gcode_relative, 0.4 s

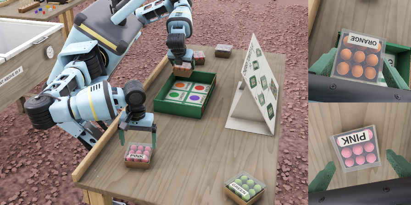R 351 -496 877, 0 0 -100, -100 -4 0, 105. L 428 74 919, 7 56 -83, 99 -13 -1, 88. Base. Camera 644 -1393 1636, -21 82 -53, 97 22 -4

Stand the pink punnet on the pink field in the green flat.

T1 G91 G1 X2.4 Y-7.1 Z-15.2 A0.0 B0.0 C0.5 S105.0
T2 G91 G1 X-1.3 Y-3.0 Z-42.2 A0.0 B0.0 C0.6 S85.2
